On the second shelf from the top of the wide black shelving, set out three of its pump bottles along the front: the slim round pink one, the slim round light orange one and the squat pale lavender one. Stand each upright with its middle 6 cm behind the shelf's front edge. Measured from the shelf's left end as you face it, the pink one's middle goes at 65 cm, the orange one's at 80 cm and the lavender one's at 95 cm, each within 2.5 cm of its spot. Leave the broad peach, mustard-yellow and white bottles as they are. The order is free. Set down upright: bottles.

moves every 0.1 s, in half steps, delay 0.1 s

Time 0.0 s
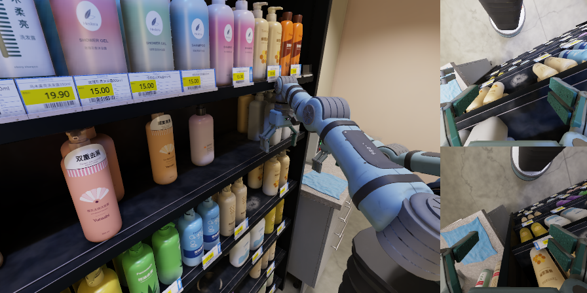C523 R626620463500600500406500465120e647580409 L558580433500600500406500465120e565533375

hold
L498500508504498503500
L494502521508496510500
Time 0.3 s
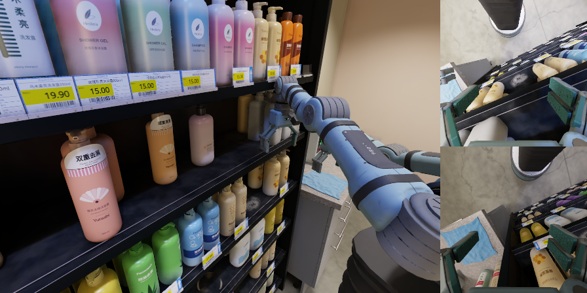C523 R626620463500600500406500465120e647580409 L558580434500600500406500465120e565533375

L487502532513496515500e505560517
L481502533517494518500
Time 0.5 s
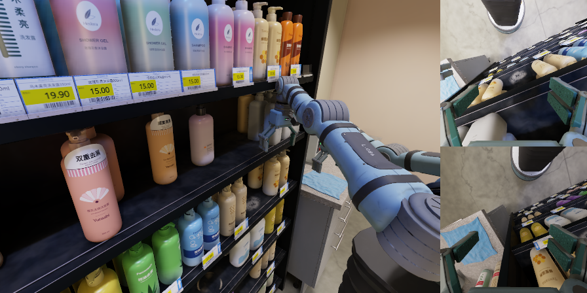C523 R626620463500600500406500465120e647579410 L557580436496600504407497463120e566535375

L473500533523492519500
L463496531526490522500
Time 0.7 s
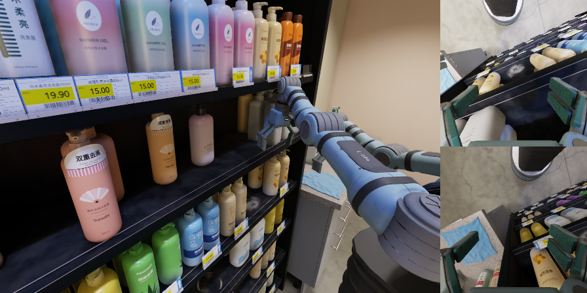C523 R626620463500600500406500465120e647579410 L555580440489599510408494461120e566543378

L456492526530490523500
L450488516530490524500
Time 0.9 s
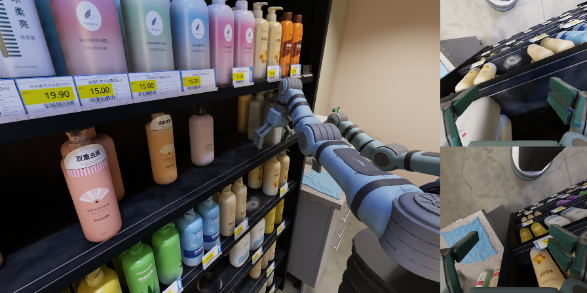C523 R626620463500600500406500465120e647579410 L550579444479595522411491456120e566555379

L445486507532488525500
L445484499532488525500
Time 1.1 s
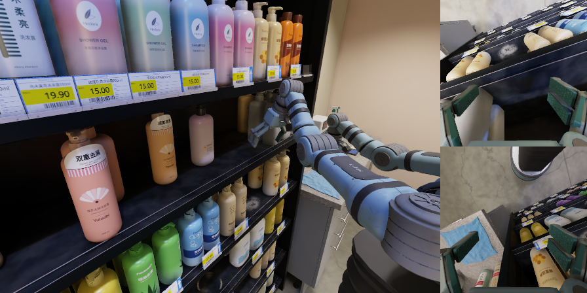C523 R626620463500600500406500465120e647579410 L546578445473592529413489452120e566559379

L441482490532488525500
L440482482532490525500
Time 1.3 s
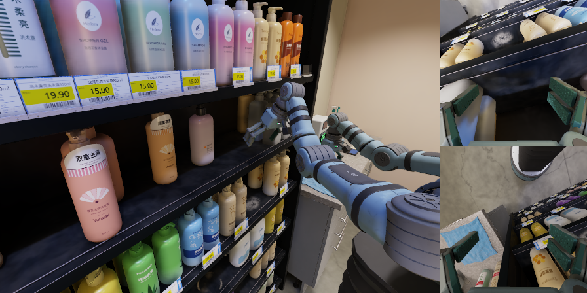C523 R626620463500600500406500465120e647579410 L540576444464585539416488447120e567567379

L440482473532490523500
L438482463532490523500
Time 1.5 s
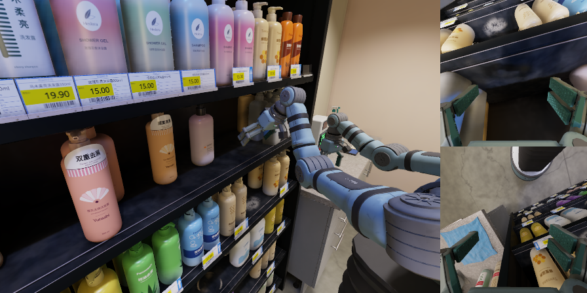C523 R626620463500600500406500465120e647579410 L534574442456577547418488444120e567574378

L438482455532490523500
L439482449532490523500
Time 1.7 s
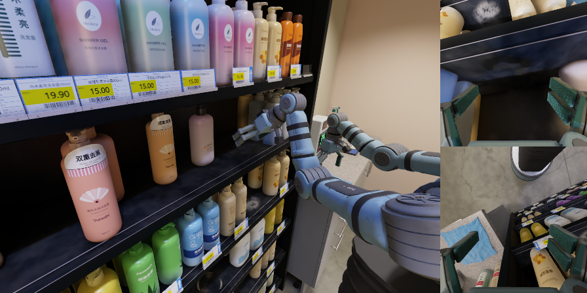C523 R626620463500600500406500465120e647579410 L527572438450567554421489440120e567582376

L441482447532490523500
L442484443534490523500
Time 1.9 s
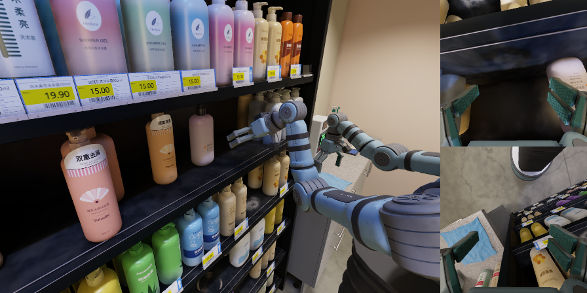C523 R626620463500600500406500465120e647579410 L520570431442553562424491436120e564593371

L447484442532490521500
L449484440532490521500
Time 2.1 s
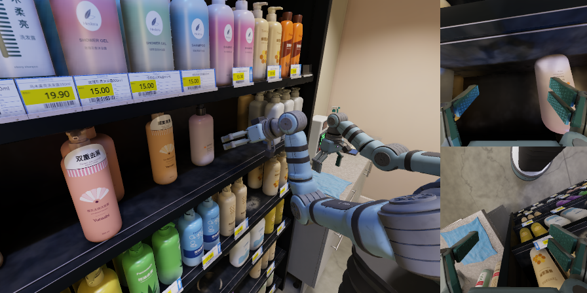C523 R626620463500600500406500465120e647579410 L515569427438543565426493433120e563597368

L454484444530492521500
L458486446527494520500
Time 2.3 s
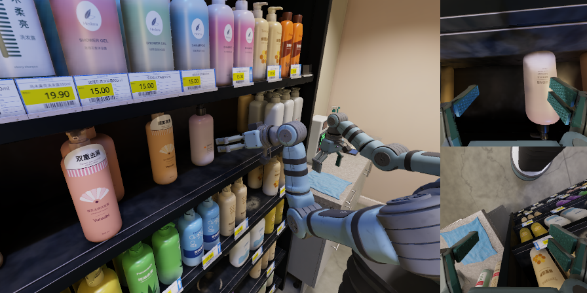C523 R626620463500600500406500465120e647579410 L509567419432528568429497430120e558607360

L465488452521494517500
L472490459518494512500
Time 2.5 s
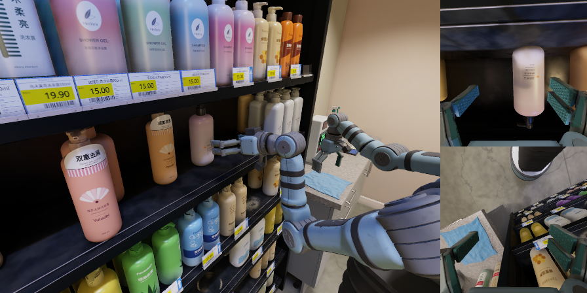C523 R626620463500600500406500465120e647579410 L506566415430521569429498429120e555609357

L479492471513496509500
L491496486
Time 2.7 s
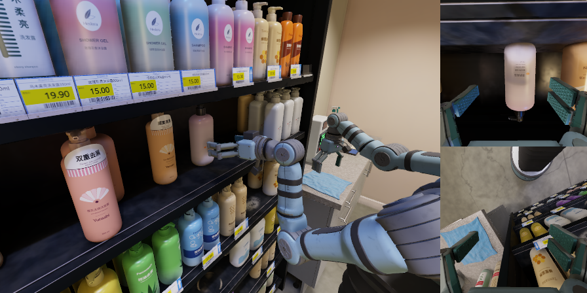C523 R626619463500600500406500465120e647579410 L503565410428513569431500428120e550613350

hold
L500500500
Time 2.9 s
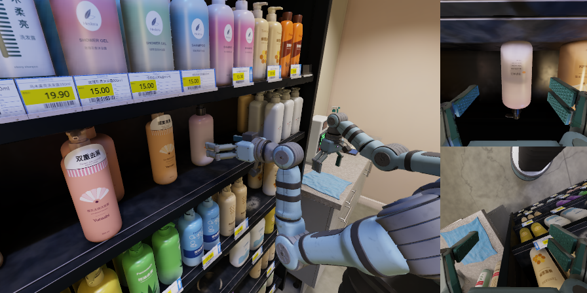C523 R626619463500600500406500465120e647579410 L503565410428512569431500428120e549614349

hold
hold
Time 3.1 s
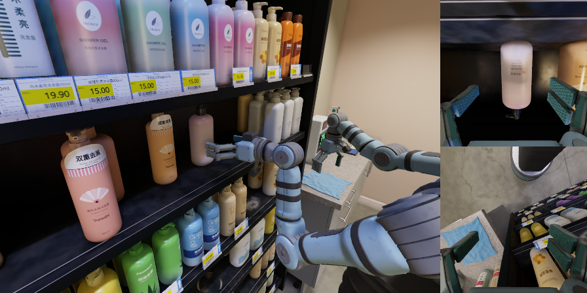C523 R626620463500600500406500465120e647579410 L503565410428512568431500428120e549614349

hold
R500502498 L500498500
R500506498e500508500 Le497502505
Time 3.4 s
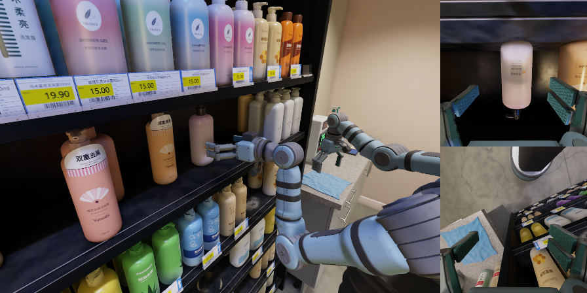C523 R626620463500600500406500465120e647579410 L503565410428512568431500428120e549614349

R500512500e500512500 Le496504509
R500516500e500518500 Le493506513
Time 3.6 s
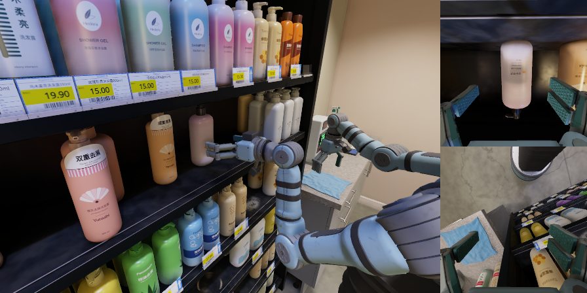C523 R626620463500600500406500465120e647580409 L503564410428512568431500428120e549613349

R500518500e500520500 L500498500e492506517
R500522500e500524500 Le492506519
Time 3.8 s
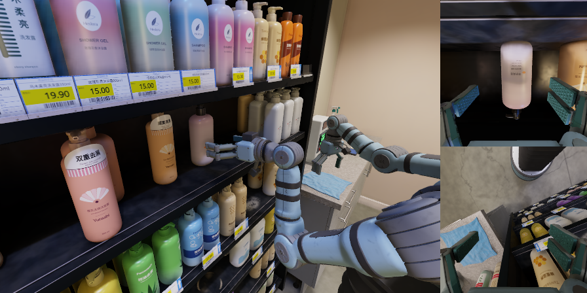C523 R626622463500600500406500465120e647583409 L503565410428512568431500428120e548614351

R500528500e500528500 Le491506523
R500530500e500532500 Le491506525
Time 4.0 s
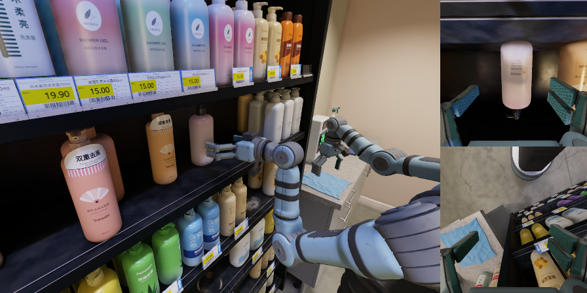C523 R626624463500600500406500465120e647584409 L503565410428512568431500428120e548615352

R500534500e500536500 Le490506527
R500536500e500538500 Le490504527
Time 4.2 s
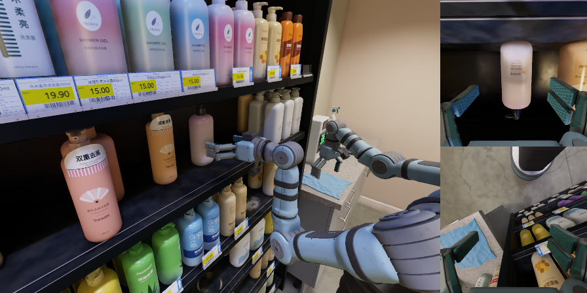C523 R626628463500600500406500465120e647588409 L503565410428512568431500428120e547616355

R500538500e500540500 Le490504527
R500540500e500542500 Le490504527
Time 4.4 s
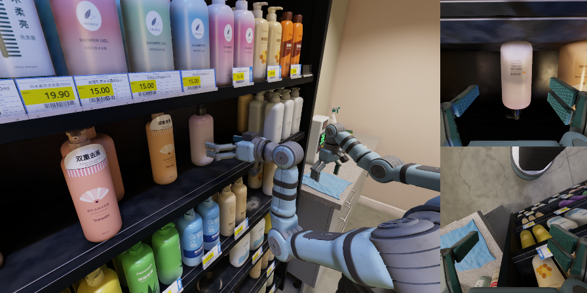C523 R626633463500600500406500465120e647594409 L503565410428513568431500428120e546616359

R500544500e500544500 Le490504527
R500544500e500544500 Le493502525
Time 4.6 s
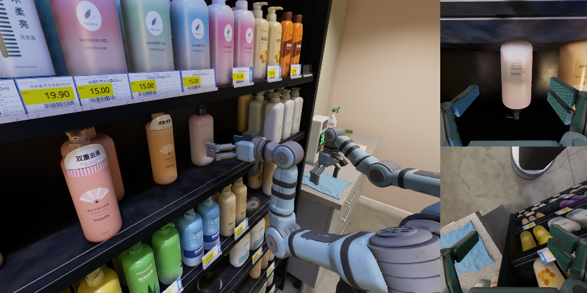C523 R626637463500600500406500465120e647596409 L503565410428513568431500428120e545617360

R500544498e500546500 Le493502523
R500544498e500546500 Le494502521
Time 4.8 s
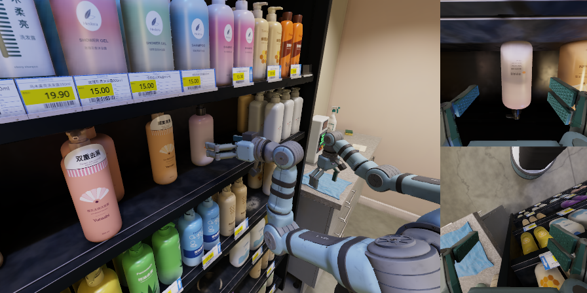C523 R626642463500600500406500465120e647601409 L503565410428513568431500428120e544617363

R500546500e500546500 Le494502519
R500546500e500544500 Le494502519
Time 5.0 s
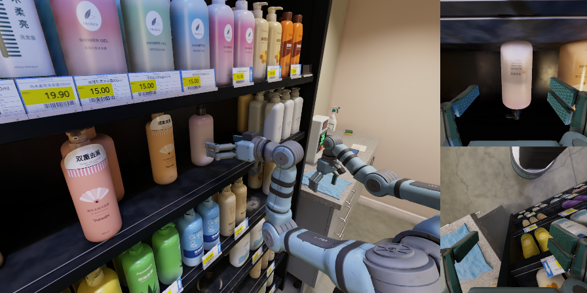C523 R626646463500600500406500465120e647606409 L503565410428513568431500428120e544617366

R500544500e500546500 Le494502517
R500542500e500544500 Le497502516
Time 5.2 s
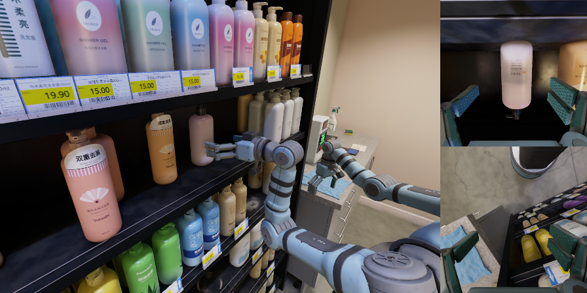C523 R626653463500600500406500465120e647614409 L503565410428513568431500428120e543617369

R500538500e500542500 Le497502514
R502538500e500540500 Le498502512
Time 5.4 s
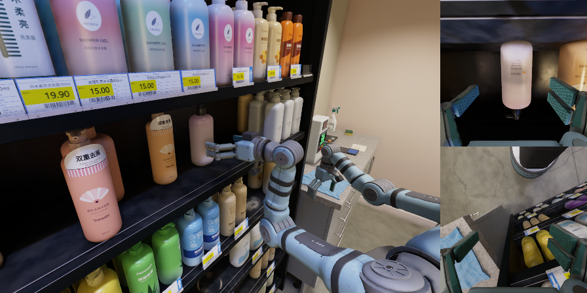C523 R626657463500600500406500465120e647618409 L503564410428513568431500427120e543617370

R502536498e500536500 Le498502508
R500532498e500532500 Le499502506
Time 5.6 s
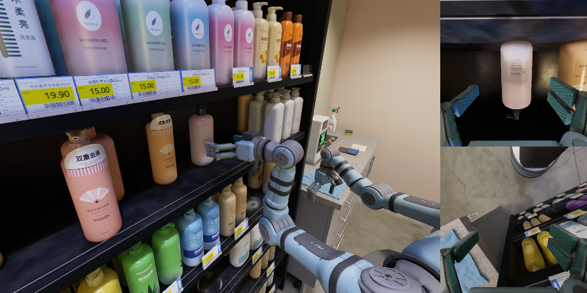C523 R626661463500600500406500465120e647622410 L503564410428513568431500427120e542617371

R500528500e500528500 Le499504506
R500526500e500526500 Le499504504
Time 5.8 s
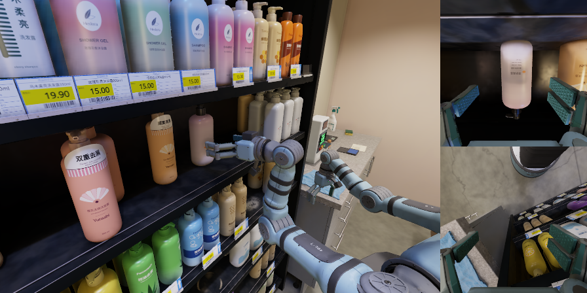C523 R626663463500600500406500465120e647624409 L503564410428513568431500427120e542617372

R500520500e500522500 Le499504504
R500518500e500518500
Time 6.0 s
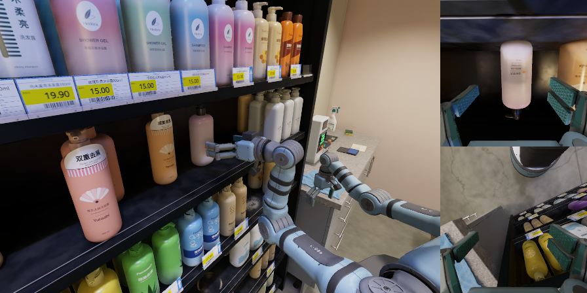C523 R626666463500600500406500465120e647626410 L503564410428513568431500427120e542617372

R500514500
R500508500 L502502498
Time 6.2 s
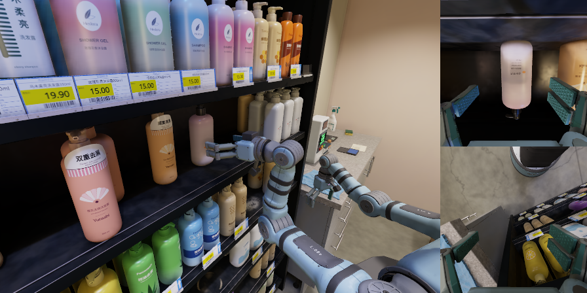C523 R626668463500600500406500465120e647628410 L503564410428513568431500427120e542617373

R500504498
L500502500
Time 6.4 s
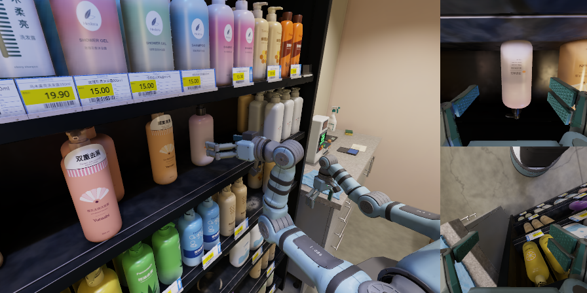C523 R626669463500600500406500465120e647629410 L503564410428512568431500428120e542617373

hold
hold
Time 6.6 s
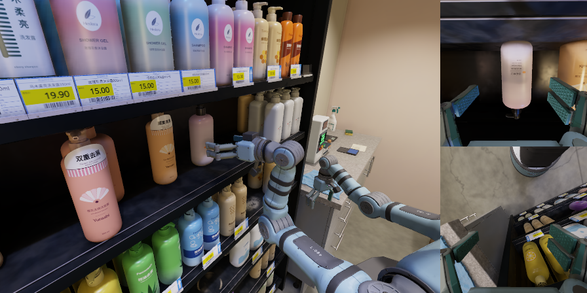C523 R626669463500600500406500465120e647629409 L503565410428512568431500428120e543618373

L481498512504500503500
L462496527505500505500
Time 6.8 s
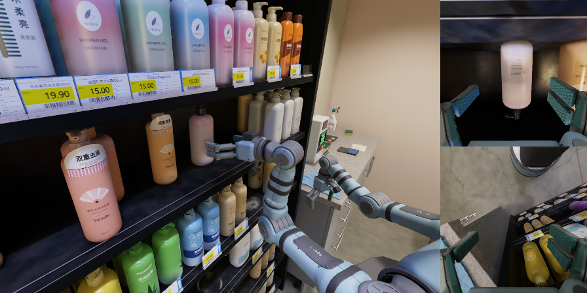C523 R626669463500600500406500465120e647629409 L503564410428512568431500428120e542618372

L443494541505500505500
L437494546507500506500
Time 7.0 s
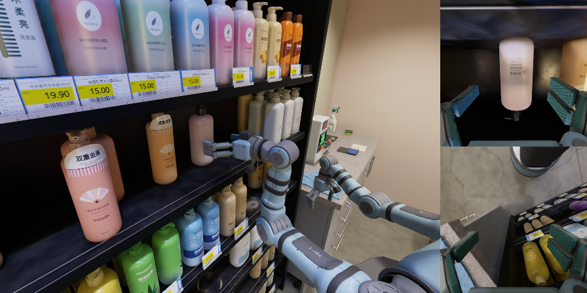C523 R627669463500600500406500465120e647629409 L499564413428510568431500427120e540618371

L440494543509500508500
L452494535509502508500
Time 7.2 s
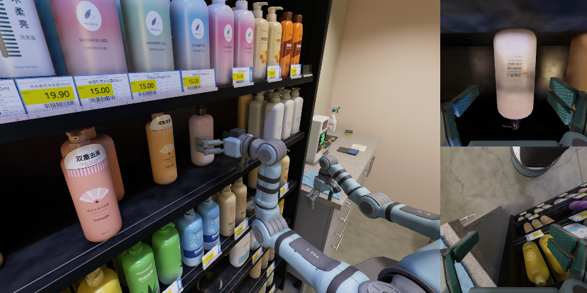C523 R626669463500600500406500465120e647629409 L492563418428508568431500427120e537618370

L466496528507502507500
L480496518507500507500
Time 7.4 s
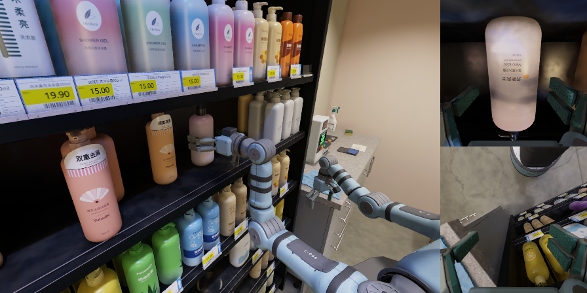C523 R626669463500600500406500465120e647629409 L487562422428504569431500428120e534618368

L490498508
L498500502
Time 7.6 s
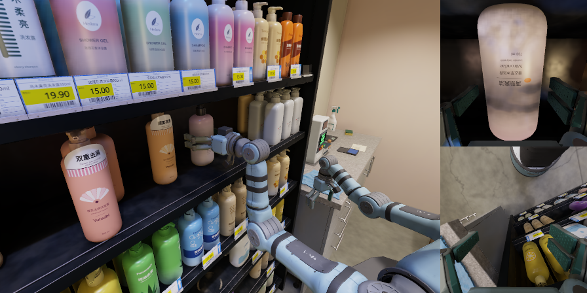C523 R626669463500600500406500465120e647629409 L484562424428501569431500428120e533618368

hold
R500500500 L500500500502500500460
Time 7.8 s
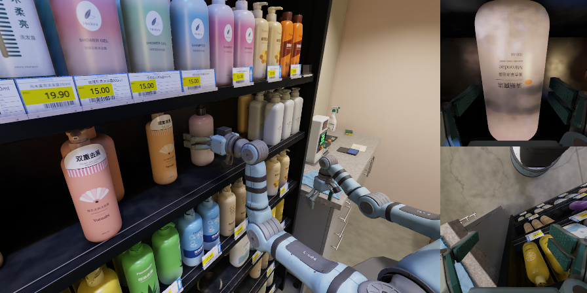C523 R626669463500600500406500465120e647629409 L484562425428500569431500428120e533619367

L500500500500500500460
L500500500500500500460
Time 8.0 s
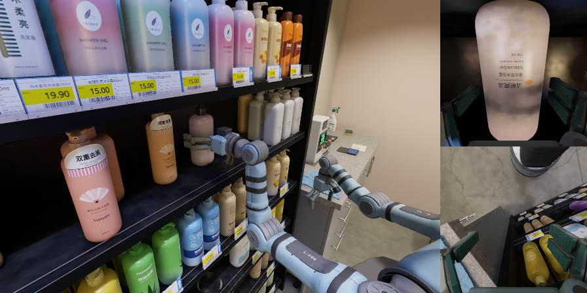C523 R626669463500600500406500465120e647629409 L484562425428500569431500428120e533619367

L500500498500500500460
L500500498500500500460
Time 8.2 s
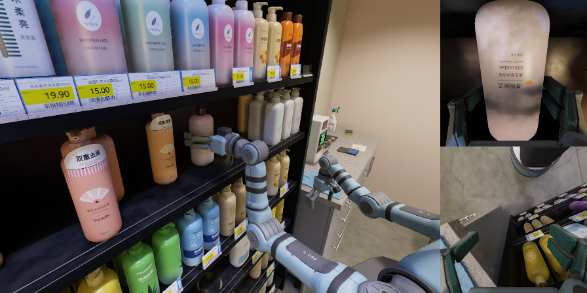C523 R626669463500600500406500465120e647629409 L484562425428500569431500428093e533619367

L500500498500500500490
L500498498500500500490
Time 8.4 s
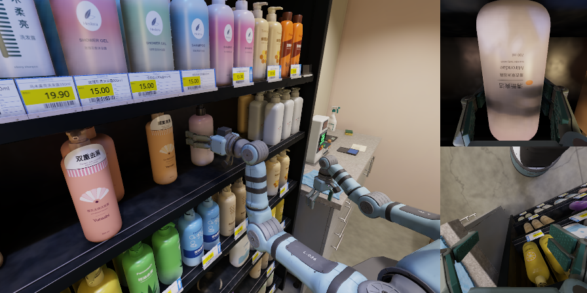C523 R626669463500600500406500465120e647629409 L484562425428500569431500428082e533619367

L500484498500500500490
L500470498
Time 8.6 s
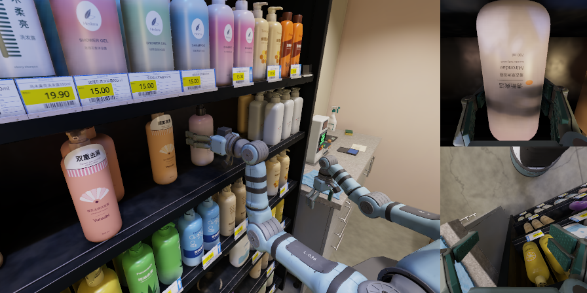C523 R626669463500600500406500465120e647629409 L484562425428500569431500428082e533619367

L502472498
L505482497
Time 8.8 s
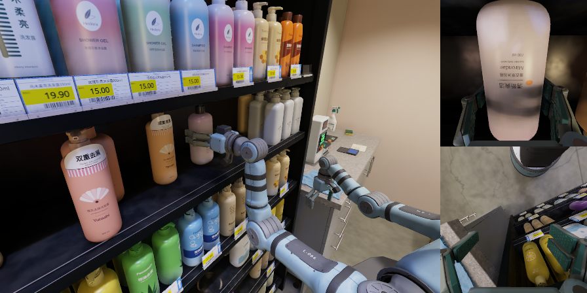C523 R626669463500600500406500465120e647629409 L483560425428501569431500428081e533616368

L505490495
hold
